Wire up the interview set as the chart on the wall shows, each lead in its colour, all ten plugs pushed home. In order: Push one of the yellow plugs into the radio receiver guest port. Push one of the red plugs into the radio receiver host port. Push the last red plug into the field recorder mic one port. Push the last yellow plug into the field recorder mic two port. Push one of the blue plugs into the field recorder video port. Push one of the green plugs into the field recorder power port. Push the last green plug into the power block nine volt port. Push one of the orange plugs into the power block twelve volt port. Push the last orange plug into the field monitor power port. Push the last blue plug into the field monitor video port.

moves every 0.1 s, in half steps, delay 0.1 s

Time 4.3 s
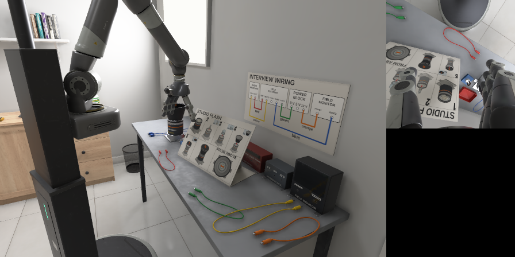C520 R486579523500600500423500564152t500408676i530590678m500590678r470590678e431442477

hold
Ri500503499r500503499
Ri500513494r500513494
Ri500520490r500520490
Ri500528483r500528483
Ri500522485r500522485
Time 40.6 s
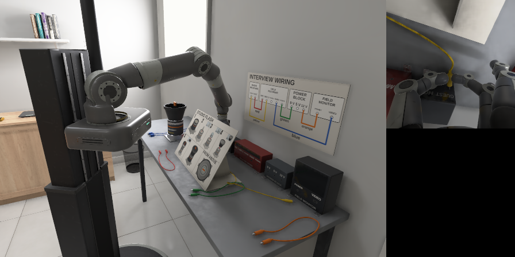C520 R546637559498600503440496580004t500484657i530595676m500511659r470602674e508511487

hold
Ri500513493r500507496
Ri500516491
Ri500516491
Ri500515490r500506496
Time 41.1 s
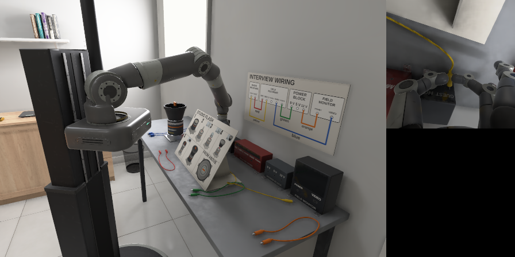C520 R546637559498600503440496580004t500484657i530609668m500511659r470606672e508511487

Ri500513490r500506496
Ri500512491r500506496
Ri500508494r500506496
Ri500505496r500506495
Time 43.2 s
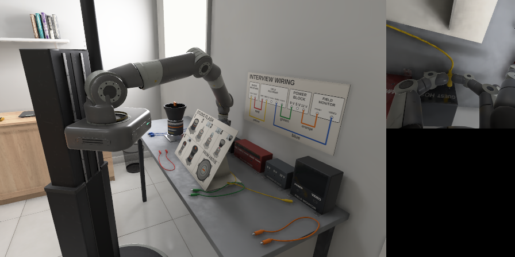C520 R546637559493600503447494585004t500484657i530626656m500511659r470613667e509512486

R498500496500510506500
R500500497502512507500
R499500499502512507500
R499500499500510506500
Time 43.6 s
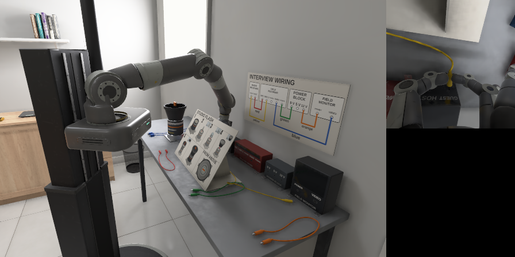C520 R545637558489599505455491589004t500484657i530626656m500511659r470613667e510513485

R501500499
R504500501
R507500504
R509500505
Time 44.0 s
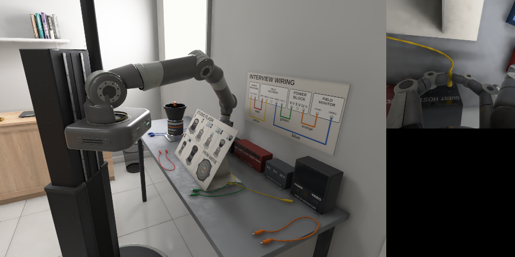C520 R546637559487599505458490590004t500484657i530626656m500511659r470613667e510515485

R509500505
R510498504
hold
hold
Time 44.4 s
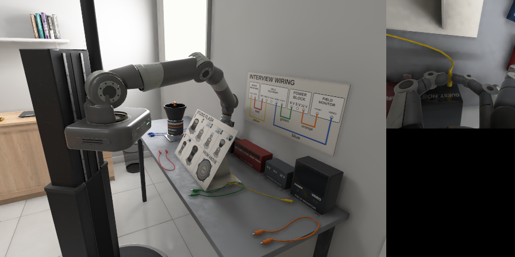C520 R547637559487599505458490590004t500484657i530626656m500511659r470613667e510517486

hold
R506500503
R510500504
R514498505
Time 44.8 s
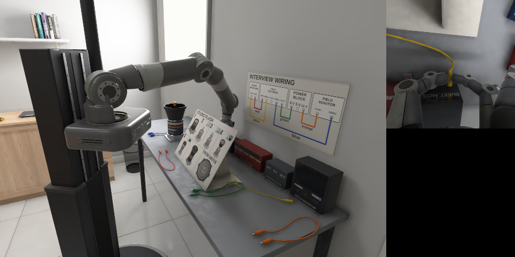C520 R548637560487599505458490590004t500484657i530626656m500511659r470613667e510517486

R513498506
R516498506
R519498506
R520498507
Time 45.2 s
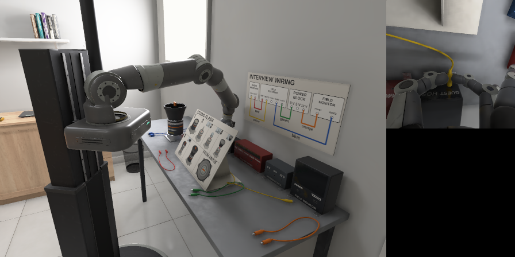C520 R549637560487599505458490590004t500484657i530626656m500511659r470613667e509519487

R522498509
hold
hold
R509496502t500512493m500481488r500505496
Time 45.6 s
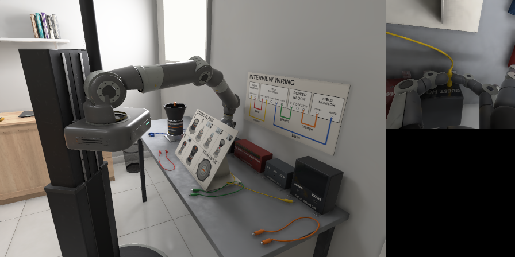C520 R550637561487599505458490590004t500484657i530626656m500511659r470613667e509520487

R503496500t500504498m500493497r500502499
R501496499t500499500m500501500r500501500
Rt500498500m500501500
Rt500497499m500502499r500499501
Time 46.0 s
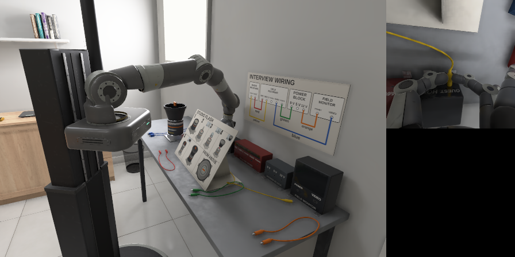C520 R550637560488599505458490590007t500482658i530626656m500513661r470614666e510519487

R500496500t500496500m500503499
R493484499499496501500t500492500i500499501m500510499r500506496
R487464499500492500500t500495501m500509500r500508493
R482442508500482500500m500506501
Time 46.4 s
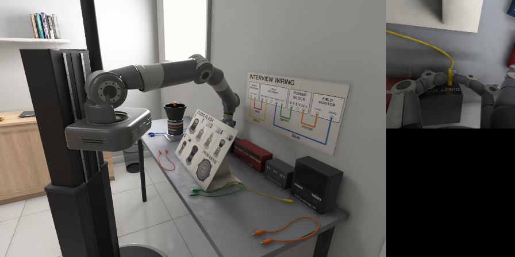C520 R549634561487599505456490589018t500477657i530626656m500519659r470616665e509515486

R480424517500472500500r500505496
R472412528499458499500r500509492e483460507
R465404536500448497500e477458514
R457404539500440497500t500501500r500505496e468456520
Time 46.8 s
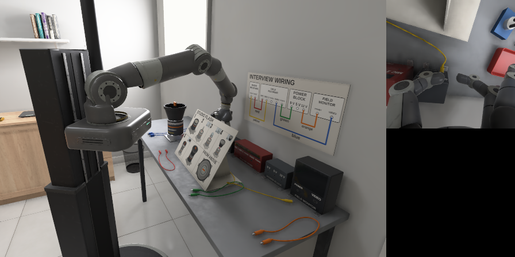C520 R544617565488599502434490575024t500475658i530625657m500522660r470620661e506505487

R447410538500436497500r500505496
R435428533499436499500
R424444528499436499500r500501499
R412462517501436499500r500501499
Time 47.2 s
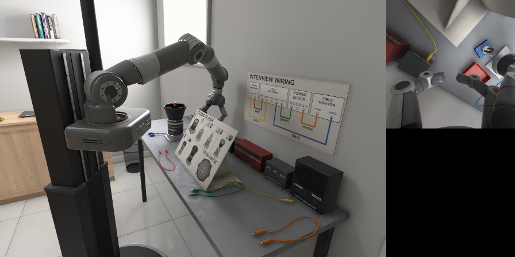C520 R531599573490599497407492535023t500476658i530625657m500522660r470624658e498495491

R398478508501436499500
R392496497501440499500
R388510490503444500500
R390526479503450500500
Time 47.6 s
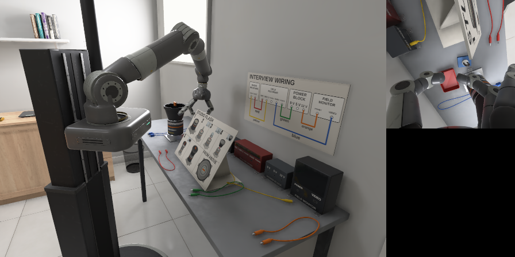C520 R508596574494600495401494487023t500476658i530625657m500522660r470623658e493485489

R394534469503458500500
R400542461503466500500
R408552452503472500500e498490493
R416560446501480501500
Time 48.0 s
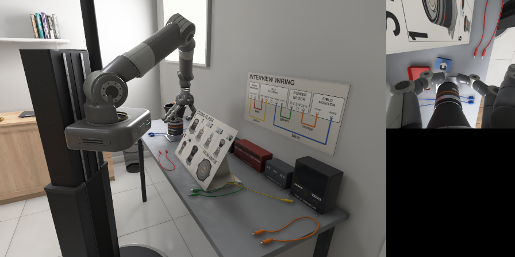C520 R485604567497600496410496457023t500476658i530625657m500522660r470623658e490480488

R425566443501486501500
R433572443504492501500
R442578445503496503500
R458576454501498501500
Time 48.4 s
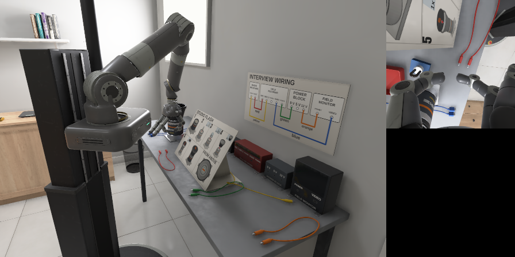C520 R469620554497600498415497448023t500476658i530625657m500522660r470623658e489481490

R471572466
R483560480
R492544490
R500522497
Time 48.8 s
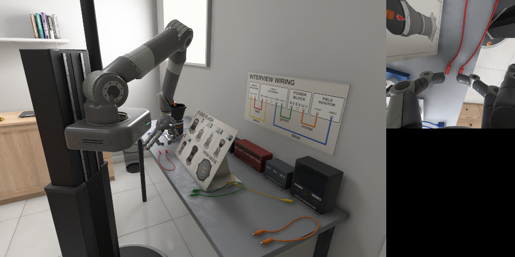C520 R463635548497600498415496448023t500476658i530625657m500522660r470623658e488487496

hold
hold
R499500499
hold
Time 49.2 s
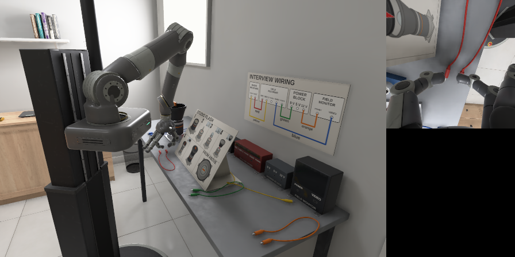C520 R463637548497600498415496448023t500476658i530625657m500522660r470623658e488487496

R501504501500504500500
R504508504501510501500
R506518505501512501500
R504528504500508500500
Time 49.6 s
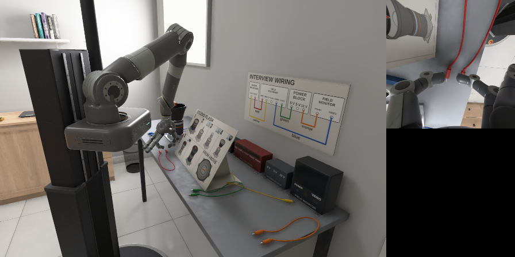C520 R464639549496600499412496453023t500476658i530625657m500522660r470623658e489489497

R501530501500504500500
R500524500501502499500
R503514500
R507504501
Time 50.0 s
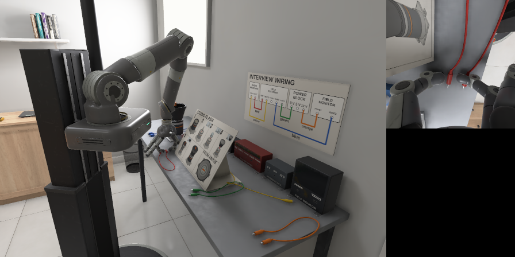C520 R464644549497600499411497455023t500476658i530625657m500522660r470623658e489493499

R511502502
R513502504
R513502504
R511504502
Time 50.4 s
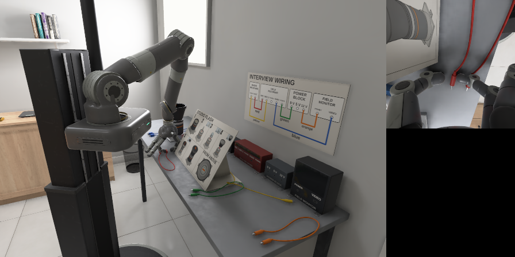C520 R467645550497600499411497455023t500476658i530625657m500522660r470623658e490494499

R509504502
R504504501
hold
R499502499
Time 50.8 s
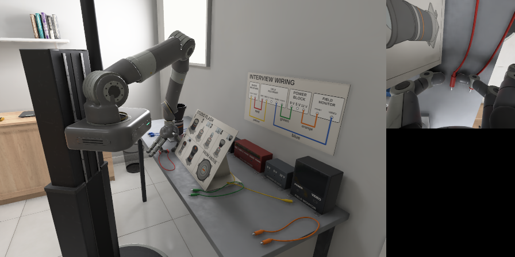C520 R468645550497600499411497455023t500476658i530625657m500522660r470623658e490495499

hold
hold
Rt500499501
hold
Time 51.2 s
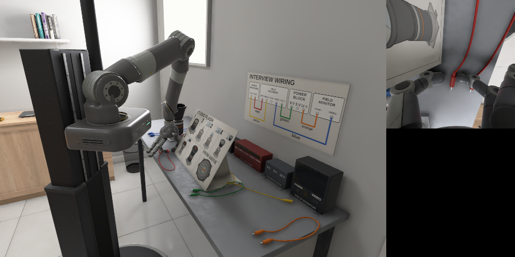C520 R468645550497600499411497455023t500476657i530625657m500522660r470623658e490494499

R499500501
R497498503
R497500503
R499502501
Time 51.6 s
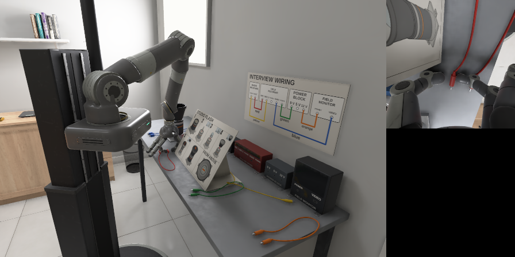C520 R468645551497600499411497455023t500476658i530625657m500522660r470623658e490495499

hold
hold
Rt500505500m500495500
hold
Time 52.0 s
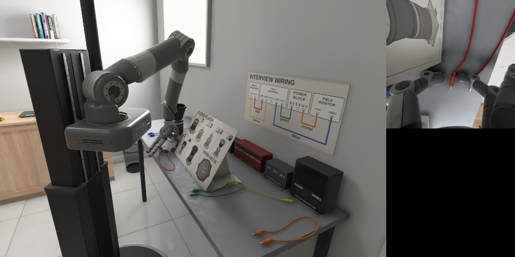C520 R468645551497600499411497455022t500476658i530625657m500522660r470623658e490495499

Rm500494500
R500502500t500503500m500494500
Rt500503500m500495499
Rm500494499
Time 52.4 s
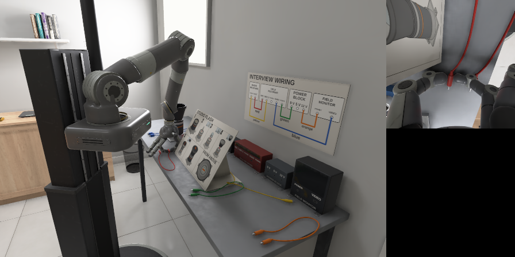C520 R468645551497600499411497455010t500481658i530625657m500514660r470623658e490495499

Rt500503500m500495500
Rt500499500m500499499
Rt500506496i500497503m500489493r500499501
Rt500512493i500493506m500480486r500495504
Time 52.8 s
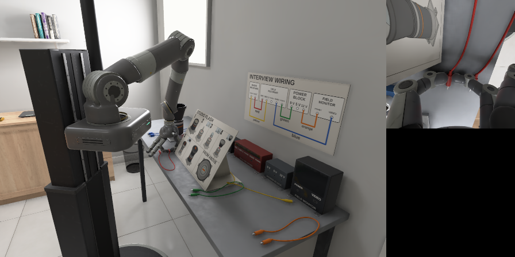C520 R468645551497600499411497455006t500482657i530625657m500512659r470623659e490495499

Rt500516490i500491508m500476483r500492507
Rt500513493i500492506m500481488r500491507
R500498500t500514493i500492506m500479487r500492506
R500490500i500492506m500478487r500493505
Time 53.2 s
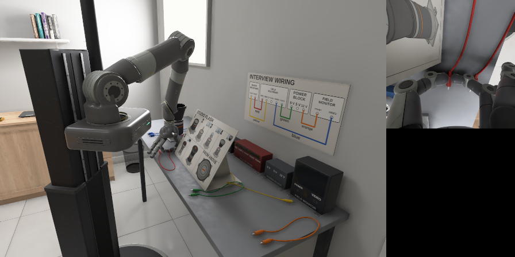C520 R468646551497600499411497455003t500484657i530614665m500511659r470613666e490495499

R500484500t500515492i500492505m500477485r500493504
R500478500t500515491i500493504m500475483r500494504
R499474499t500516491i500496502m500474483r500494503
R499472499i500494503m500474482r500494504
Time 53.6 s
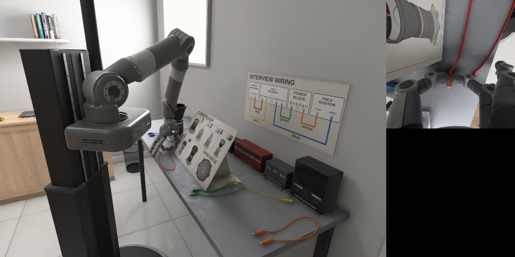C520 R468641551497600499411497455003t500485657i530606671m500511660r470606671e490491497

R500476500i500493504
R500484500t500516490i500493504r500495502
R500490500i500495503r500499500
Ri500497501r500499500
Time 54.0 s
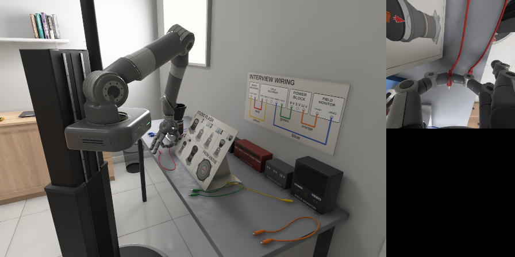C520 R468637551497600499411497455002t500485657i530598675m500511660r470599674e490489496

Rr500497501
hold
Ri500498501r500496502
Ri500511494r500512493
Ri500516491r500516491
Ri500516490r500516490
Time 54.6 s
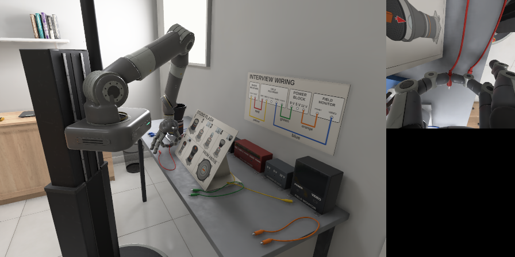C520 R468637551497600499411497455002t500485657i530601673m500511660r470602673e490489496

Ri500515489r500515489
Ri500515489r500514489
Ri500510492
Ri500507494r500506495
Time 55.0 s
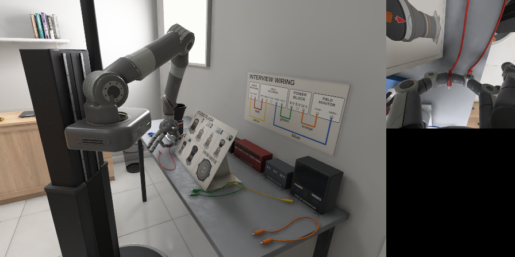C520 R468637551497600499411497455002t500485657i530622659m500511660r470621659e490489496

Rr500503497
hold
hold
R503480503
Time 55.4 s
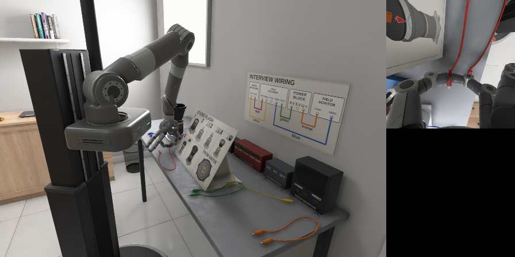C520 R468637551497600499411497455002t500485657i530622659m500511660r470626655e490489496

R509460508
R518442516499500501500
R528430525497502503500
R540420533
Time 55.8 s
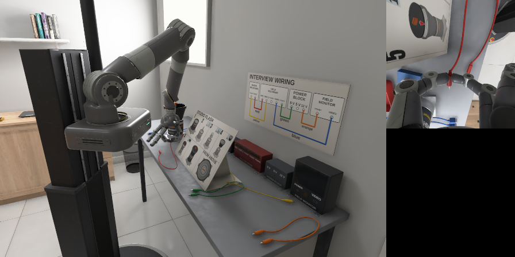C520 R472625554496600498411496455002t500485657i530622659m500511660r470626655e491483490

R547416540499504504500
R555418544499506504500
R562422545497508503500
R566426546497510503500
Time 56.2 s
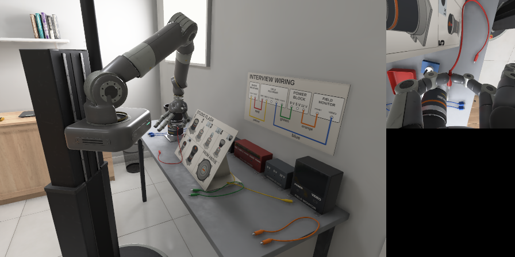C520 R483606564494600498409493459002t500485657i530622659m500510660r470626655e493480485

R570432547499512504500
R579440544499518504500
R587448541499524504500
R595464535499530504500
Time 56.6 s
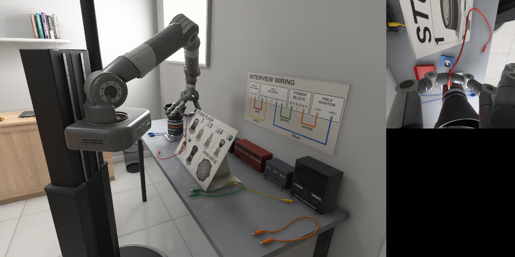C520 R501592573490599498405489472002t500485657i530622659m500510660r470626655e495483486

R600482526499536504500
R607502516499544504500
R606520504500550506500
R599540489502554504500
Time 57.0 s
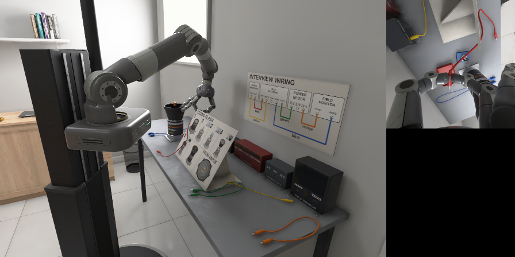C520 R524592577484599501401484504002t500485657i530622659m500510660r470626655e499494489

R589554476502558504500
R574566462504560504500
R561576450504558504500
R542580438504556504500e542510441
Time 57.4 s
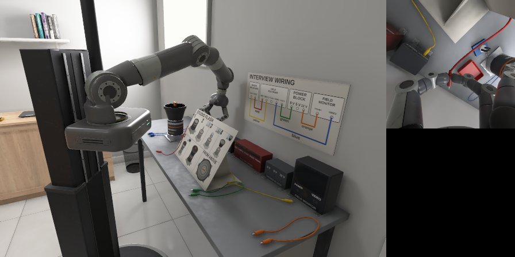C520 R541606570483598510414480547002t500485657i530622659m500510660r470626655e507502483

R525580434504554504500e539502436
R510582429506550503500e533496436
R506580427504546501500
R505576435504540501500
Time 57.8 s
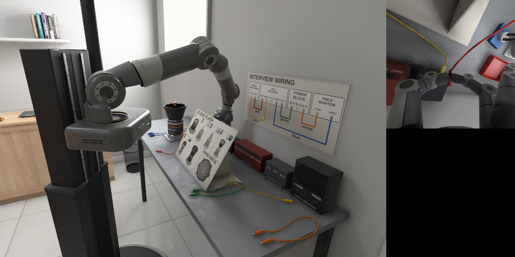C520 R545624555486597519439477576002t500485657i530622659m500510660r470626655e514502470

R507568447504532501500
R514552470504522501500
R521534489501512501500
R515516498500504500500
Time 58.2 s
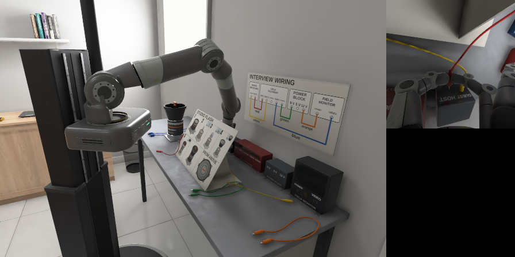C520 R548636547489597523454474585002t500485657i530622659m500510660r470626655e518506466

hold
hold
hold
R503498503500502500500
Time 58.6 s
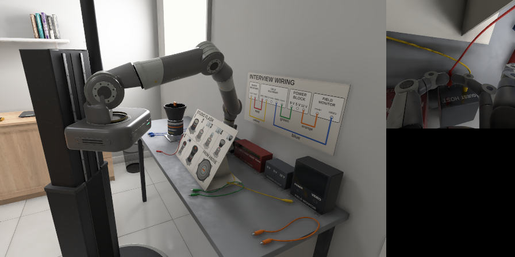C520 R549637547489597523455474585002t500485657i530622659m500510660r470626655e518507466

R506498505
R507498504
R507498504
R507500504
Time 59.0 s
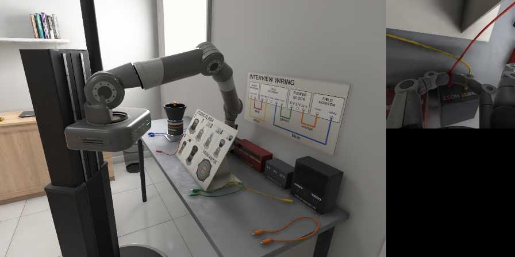C520 R550636548489597523455474586002t500485657i530622659m500510660r470626655e518508466

R509500505
R509500505
R509500502
R507498501501500499500
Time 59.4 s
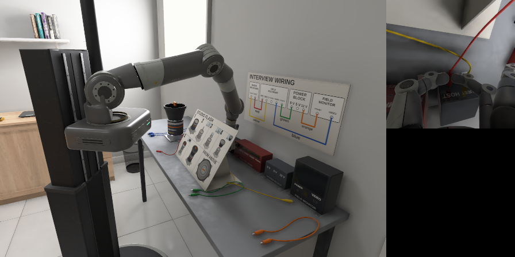C520 R552637549489597523455474586002t500485657i530622659m500510660r470626655e518509467

R506498503
hold
hold
R509498502
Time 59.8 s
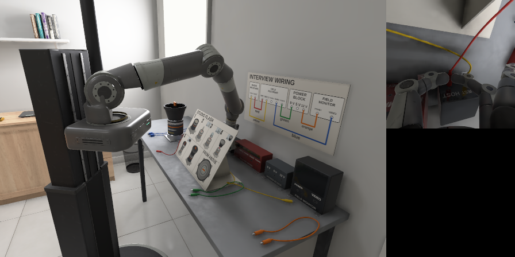C520 R552637549489597524455474586002t500485657i530622659m500510660r470626655e518509467

R512498505
R513498506
R516498506
R517498508
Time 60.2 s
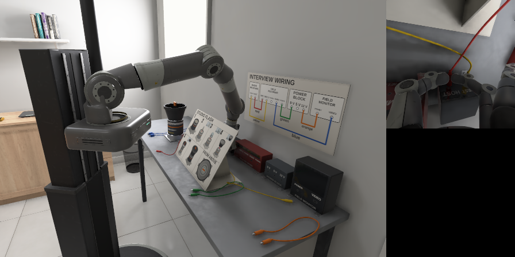C520 R553637550489597523455474586002t500485657i530622659m500510660r470626655e518510467

R519498509
R520498507
R517498508
R519498509
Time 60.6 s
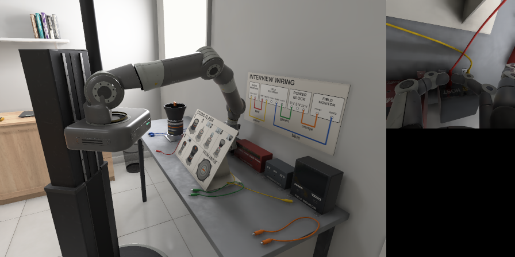C520 R554637550489597523456474586002t500485657i530622659m500510660r470626655e518512468

hold
hold
hold
hold
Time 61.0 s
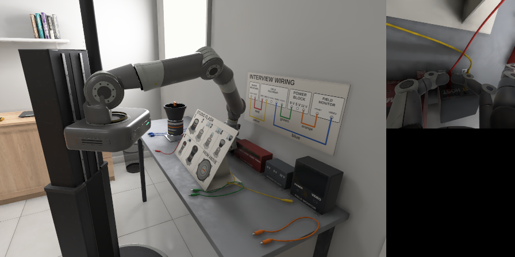C520 R554637550489597523456474586002t500485657i530622659m500510660r470626655e518512468

hold
hold
R510498504t500511494m500482489
R503498500t500503499i500501499m500495498
